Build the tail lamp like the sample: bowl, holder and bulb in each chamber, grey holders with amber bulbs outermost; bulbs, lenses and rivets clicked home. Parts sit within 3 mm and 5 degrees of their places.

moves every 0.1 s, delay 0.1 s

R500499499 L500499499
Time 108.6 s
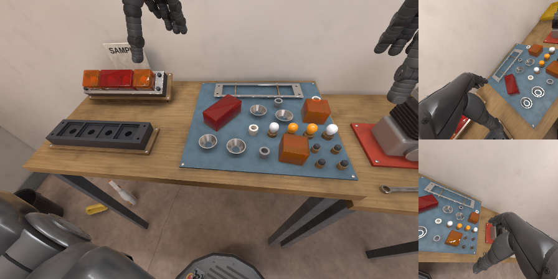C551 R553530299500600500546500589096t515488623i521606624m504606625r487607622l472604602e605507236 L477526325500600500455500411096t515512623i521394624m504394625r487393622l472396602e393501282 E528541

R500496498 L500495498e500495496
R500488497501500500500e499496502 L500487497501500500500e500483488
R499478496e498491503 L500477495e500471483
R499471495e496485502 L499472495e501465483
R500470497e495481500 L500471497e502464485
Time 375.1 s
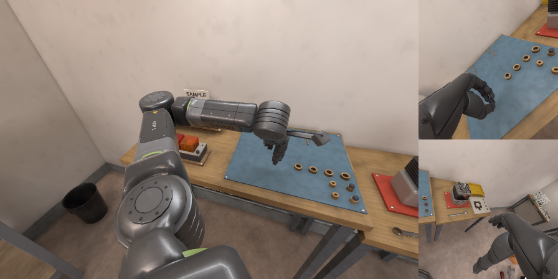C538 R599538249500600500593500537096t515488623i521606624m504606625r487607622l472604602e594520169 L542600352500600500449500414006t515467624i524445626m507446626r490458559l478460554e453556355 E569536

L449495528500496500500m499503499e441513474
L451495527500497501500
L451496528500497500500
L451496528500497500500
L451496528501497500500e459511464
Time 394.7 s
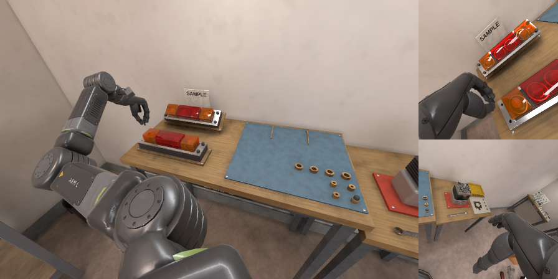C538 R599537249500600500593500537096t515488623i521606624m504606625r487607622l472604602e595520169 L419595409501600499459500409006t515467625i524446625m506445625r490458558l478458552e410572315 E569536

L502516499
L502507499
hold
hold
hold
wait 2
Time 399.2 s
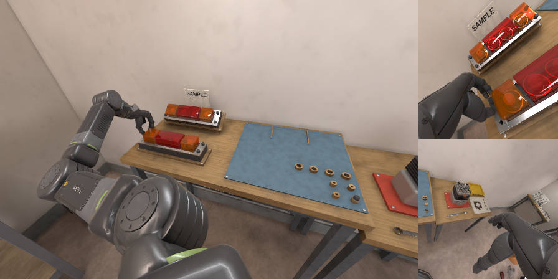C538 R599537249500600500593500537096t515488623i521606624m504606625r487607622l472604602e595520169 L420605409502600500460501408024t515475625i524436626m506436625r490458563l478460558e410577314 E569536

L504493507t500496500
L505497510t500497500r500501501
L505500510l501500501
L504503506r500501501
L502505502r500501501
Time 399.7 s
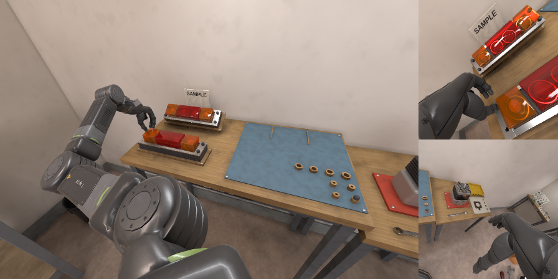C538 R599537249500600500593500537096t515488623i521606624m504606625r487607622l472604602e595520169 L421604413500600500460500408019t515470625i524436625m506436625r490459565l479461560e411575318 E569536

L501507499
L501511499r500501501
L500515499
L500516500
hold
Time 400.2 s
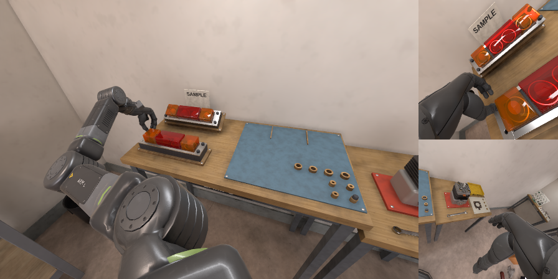C538 R599537249500600500593500537096t515488623i521606624m504606625r487607622l472604602e594520171 L422605414500600500460500408018t513469624i524436625m506436625r490460566l479461560e411576320 E569536

L499515501t503502501
hold
Lt504502501
L499514501
L499508502t505503502
L499500502
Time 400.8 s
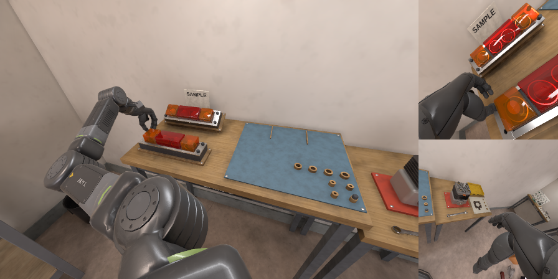C538 R599537249500600500593500537096t515488623i521606624m504606625r487607622l472604602e594520170 L422605414500600499460499408019t514470624i524436625m506436625r490460566l479461560e411575319 E569536

L500495502t505503502
L501490500t504502501
L502479498
L504471496t498501499i500498500m500498500
L519471489501501500500
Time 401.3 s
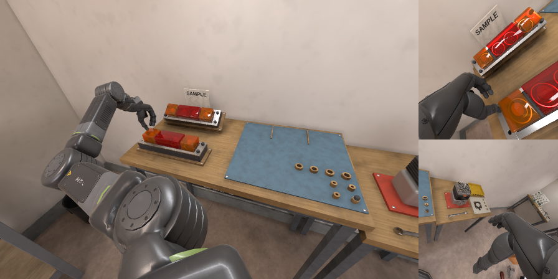C538 R599537248500600500593500537096t515488623i521606624m504606625r487607622l472604602e595520169 L422598413500600500460500408021t518472625i524436625m506436625r490460566l479461560e411572318 E569536

L537478481e496501491
L549486474500501500500t499500500e495507488
L553492472500502500500t499500500
L554496471499502500500
L555498471499502500500
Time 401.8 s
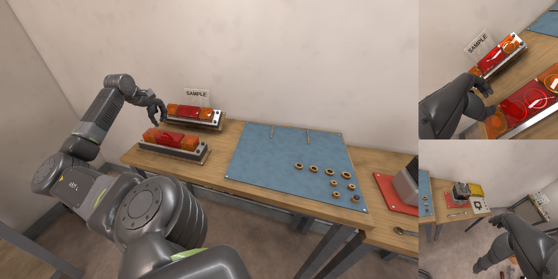C538 R598537249500600500593500537096t515488623i521606624m504606625r487607622l472604602e595520169 L444592402500600501458500409024t515473625i524434625m506434625r490460566l479461560e408573313 E569536

L555500471499502500500
L555501472500502500500e502503502
L556501471500502499500e504503506
L555500471500502499500e505501509
L555501471499502500500e506495514
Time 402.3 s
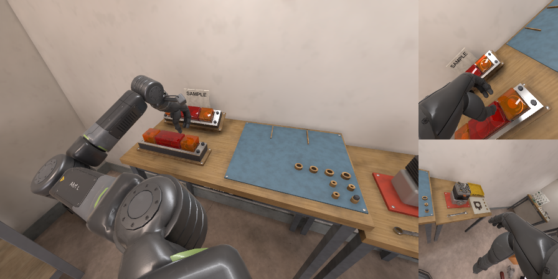C538 R599537249500600500593500537096t515488623i521606624m504606625r487607622l472604602e595520169 L474593386500600501455501411024t515473624i524434625m506434625r490460566l479461560e409574315 E569536

L554502471499502500500e509494518
Re501502502 L555503471500502500500e512494522
L555502471500502500500e517493527
L555502471500502500500e520489530
L555503471499502500500e524489534
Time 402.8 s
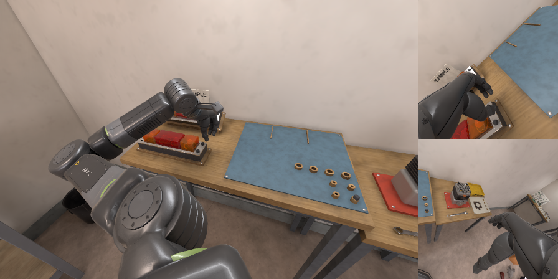C538 R598537249500600500593500537096t515488623i521606624m504606625r487607622l472604602e595521169 L498594374499600500452500412024t515473624i524434625m506434625r490460566l479461560e416570326 E569536

L555503471500502499500e529487535
L555504471500502500500e535485538
L555504471500502500500e542482538
L555504471500502500500e548481537
L554503471500502500500e553481534
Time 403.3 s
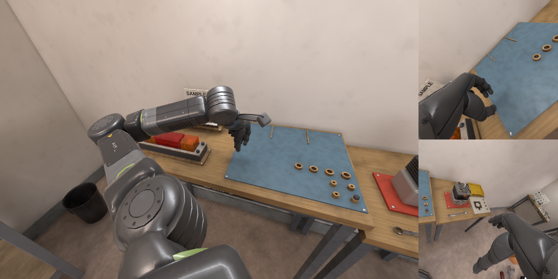C538 R598537249500600500593500537096t515488623i521606624m504606625r487607622l472604602e594521169 L524596360500600500449500414024t515473624i524434625m506434625r490460566l479461560e434562345 E569536

L554504470
L553504471500502500500
L554505470
L554505471500502499500
L554505470500502499500e567486510
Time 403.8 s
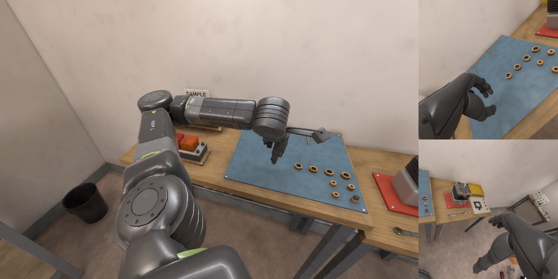C538 R598537249500600500593500537096t515488623i521606624m504606625r487607622l472604602e594521169 L551599346500600500446500416024t515473624i524434625m506434625r490460566l479461560e466554358 E569536

L553505471500502500500e567486503
L553504471500502500500
L553506470
L552507470500502499500
L553507470500502499500
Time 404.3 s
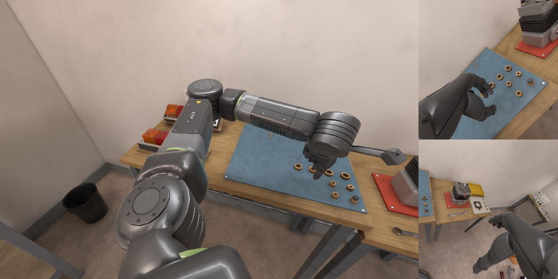C538 R598538249500600500593500537096t515488623i521606624m504606625r487607622l472604602e594521170 L578603332499600500444500417024t515473624i524434625m506434625r490460566l479461560e499550357 E569536

L551507472500502499500e554498481
L543508475500502499500
L533508481
L519510488
L507509495
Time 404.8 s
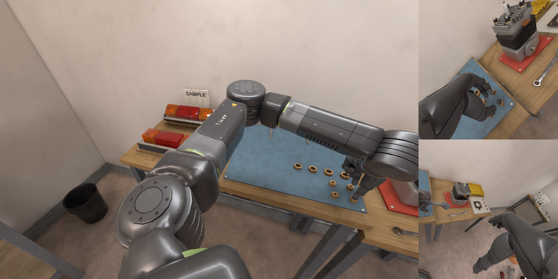C538 R598537249500600500593500537096t515488623i521606624m504606625r487607622l472604602e594520170 L597607322500600500442500419024t515473624i524434625m506434625r490460566l479461560e519550349 E569536

L500506499
hold
L499499500
hold
hold
L499499499
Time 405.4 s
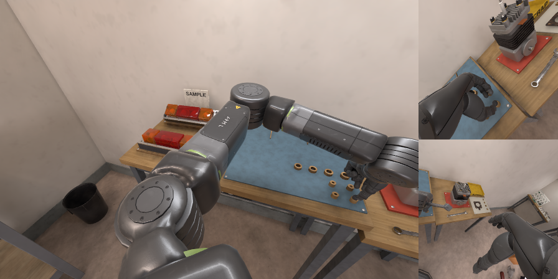C538 R598537249500600500593500537096t515488623i521606624m504606625r487607622l472604602e594520170 L598609321500600500442500419024t515473624i524434625m506434625r490460566l479461560e520551349 E569536

hold
L497499499
hold
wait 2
L499506500
L499511500
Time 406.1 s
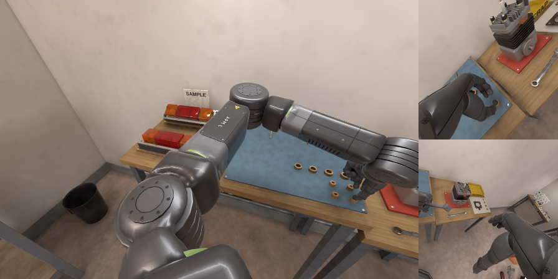C538 R598537249500600500593500537096t515488623i521606624m504606625r487607622l472604602e594521170 L597609321500600500442500419024t515473624i524434625m506434625r490460566l479461560e520552349 E569536

L499513500
L499509499
L499505499
L499502499
hold
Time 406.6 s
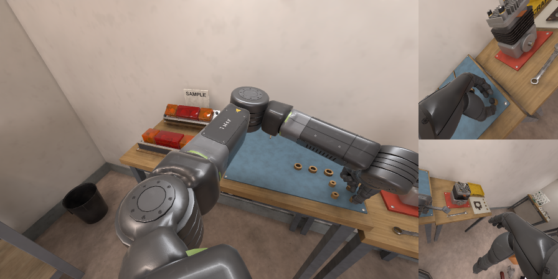C538 R598537249500600500593500537096t515488623i521606624m504606625r487607622l472604602e594521170 L597615322500600500442500419024t515473624i524434625m506434625r490460566l479461560e520554349 E569536

hold
Lt500497500i500502500m500503500
Lt500495500i500504500m500505500
Lt500495500m500505500
Lt500495500i500504500m500506500
Lt500495500i500504500m500506500
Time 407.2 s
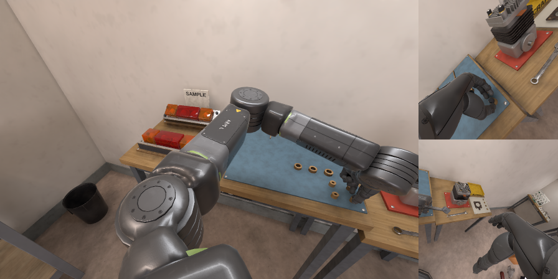C538 R598537249500600500593500537096t515488623i521606624m504606625r487607622l472604602e594521170 L597615322500600500442500419015t515468625i524438625m506439626r490460566l479461560e520554349 E569536

Lt500495500i500504500m500506500
Lt500501499i500504500m500506499
Lt500501499i500504500m500506499
Li500505500m500501499
Li500505500
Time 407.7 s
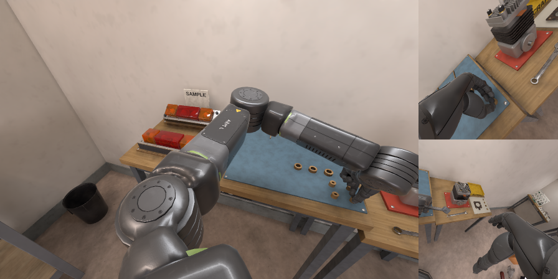C538 R598537249500600500593500537096t515488623i521606624m504606625r487607622l472604602e594521170 L597615322500600500442500419009t515468624i524443625m507446626r490460566l479461560e520554349 E569536

Lt500499500i500505500
Lt500495499i499501499m500503499l500500499
L500497499t501494499r500500497l500500497
L499488499
L496477500t501496499i499502499r500500497e497487501
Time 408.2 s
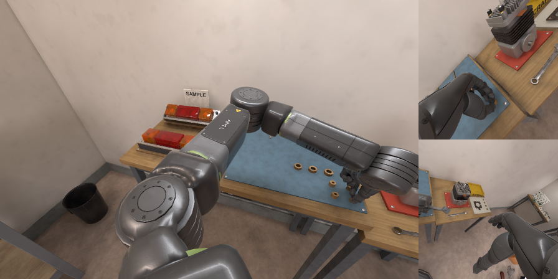C538 R598537249500600500593500537096t515488623i521606624m504606625r487607622l472604602e594521170 L597614322500600500442500419007t515468624i524445625m507446625r490460564l479461558e520554349 E569536

L481472507t500496499m499503499r500499498l500500498
L464474514500499500500t500495499r500499498l500499498
L452480520500496500500r500499498
L446485522500494500500i500503499m500503499r500499498l500499498
L445489523500493501500t500493498i500504499m500504499r500499498
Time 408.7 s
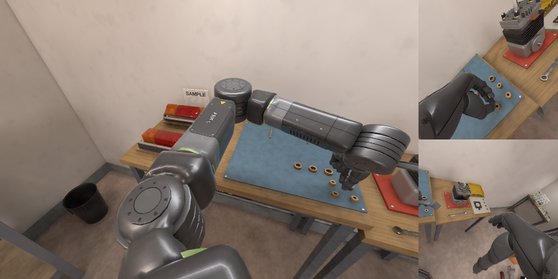C538 R598537249500600500593500537096t515488623i521606624m504606625r487607622l472604602e594520170 L583603328501600500444500417007t515467624i523444625m506446625r490459561l478460555e503549356 E569536

L445489522500493501500t500492498r500499498l500500498e447499511
L446489522500493501500i499504499m500505498r500499498
L445490522500493501500
L445491522500493501500l501499499
L446491522500493500500
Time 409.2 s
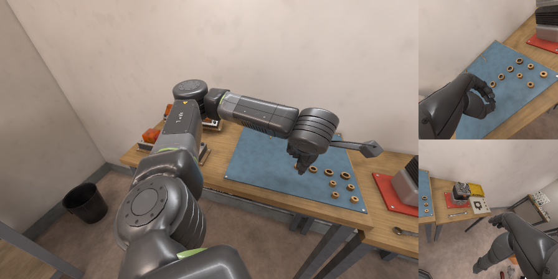C538 R598537249500600500593500537096t515488623i521606624m504606625r487607622l472604602e594521170 L556599339500600500455500411006t515467624i524445625m507447626r490458558l478459553e474551359 E569536

L446491522500493500500
L445491522500493501500
L445491522501493501500
L446491522501494500500
L446492522500494500500e441522467
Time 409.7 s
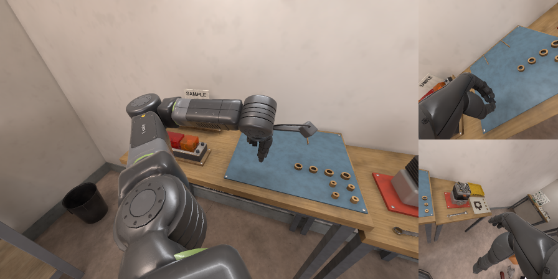C538 R598537249500600500593500537096t515488623i521606624m504606625r487607622l472604602e594521169 L529595350500600500466500406006t515467624i524445625m507447626r490458558l479459552e443559350 E569536

L445492522500493500500e447525464
L446493522500493501500e452524462
L446493523500493501500e457522460
L446492523500493500500e464520459
L446493522500493500500e470517460
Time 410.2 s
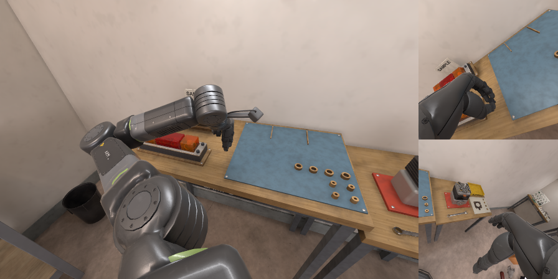C538 R598537249500600500593500537096t515488623i521606624m504606625r487607622l472604602e595521169 L502591362500600500477500403006t515467624i524445625m507447626r490458558l479459552e420571331 E569536

L446493522500493501500e474514462
L446494523501493501500e478513464
L446494523501493501500e483511468
L446494523500493500500e487509472
L447494522500493500500e489507475
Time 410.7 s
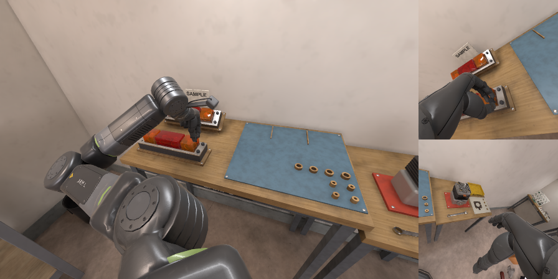C538 R598537249500600500593500537096t515488623i521606624m504606625r487607622l472604602e595520169 L474588373500600500488500401006t515467624i524445625m507447626r490458558l479459552e410577314 E569536

L446495523500493500500e491504479
L447495522501493501500e493503483
L446495523501493501500
L447496523501493501500
L447497523500493501500
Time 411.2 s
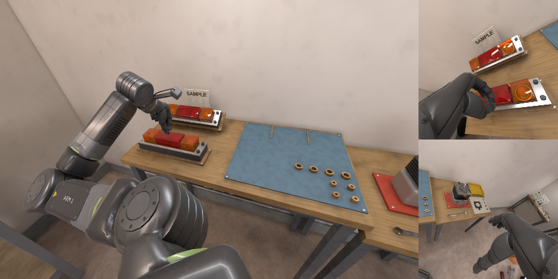C538 R598537249500600500593500537096t515488623i521606624m504606625r487607622l472604602e595521169 L447586385500600500500500400006t515467624i524445625m507447626r490458558l479459552e406578306 E569536

L447498522500493500500
L447500522500493500500
L450506521501493501500e501502501
L456514519501493501500e502506501
L474524512501495501500
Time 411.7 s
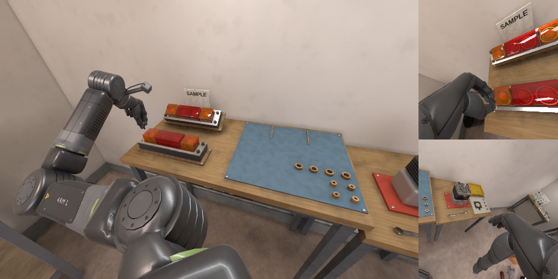C538 R599537249500600500593500537096t515488623i521606624m504606625r487607622l472604602e595521169 L420588396501600499512499401006t515467624i524445625m507447626r490458558l479459552e406577305 E569536

L491529505501497501500
L501525500
L502516499500499500500
L502507499
Li499503499m499506497r500500499
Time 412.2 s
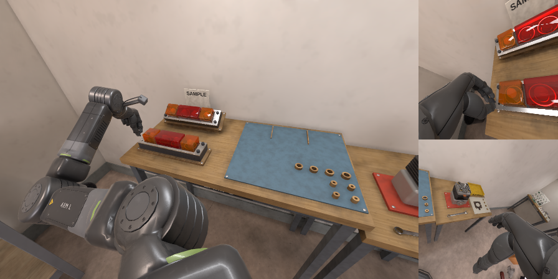C538 R599537249500600500593500537096t515488623i521606624m504606625r487607622l472604602e595521169 L415599398500600500516500401006t515467624i524445625m507447626r490458558l479459552e406581303 E569536

hold
hold
hold
hold
L503498500
hold
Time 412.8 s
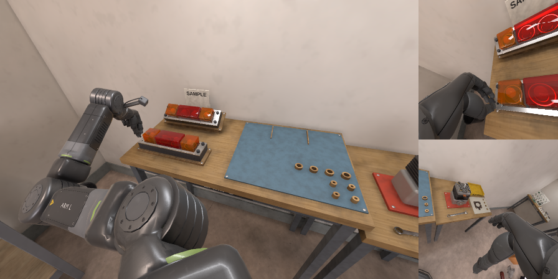C538 R599537249500600500593500537096t515488623i521606624m504606625r487607622l472604602e595521169 L415599398500600500516500401006t515467624i524445625m506447625r490458557l479459552e406581303 E569536

L503498500
hold
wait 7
L501504499501500503500
L501509499501500505500
L501510498t499493498
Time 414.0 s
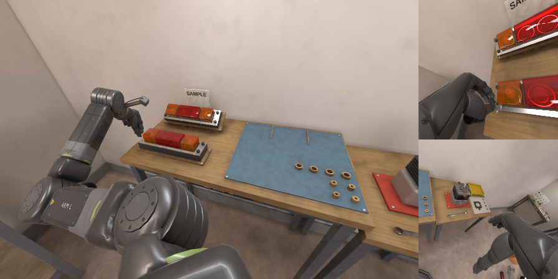C538 R599537249500600500593500537096t515488623i521606624m504606625r487607622l472604602e595521169 L416601398497600500516501401006t515467624i524445625m506447625r490458557l479459552e406581302 E569536

L501507499
L502505500
L502505500
L501505499
L501505499
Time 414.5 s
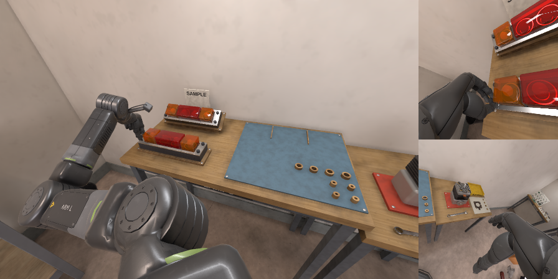C538 R599537249500600500593500537096t515488623i521606624m504606625r487607622l472604602e595521169 L416605398496600500516501401006t515468624i524445625m506447625r490458557l479459552e406583301 E569536

hold
L501500500500500501500
hold
hold
hold
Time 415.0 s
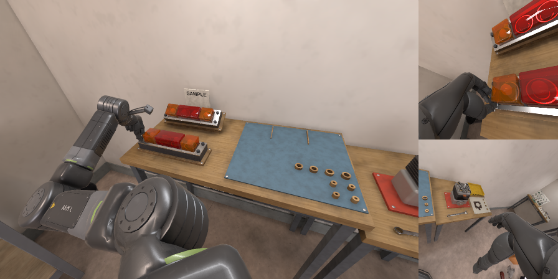C538 R599537249500600500593500537096t515488623i521606624m504606625r487607622l472604602e595521169 L415606398495600500516501401006t515468624i524445625m506447625r490458557l479459552e406583301 E569536

L502501499t501480493i498508497m499511494r500500501l500501501e503506502
L502503499t501478492i498509496l500500501e504509501
Lt500493498i500503499m500504498e503507501
Lt500502500i500499500m501499500r500500499l500499499
Lt500503500i500498500m501498500
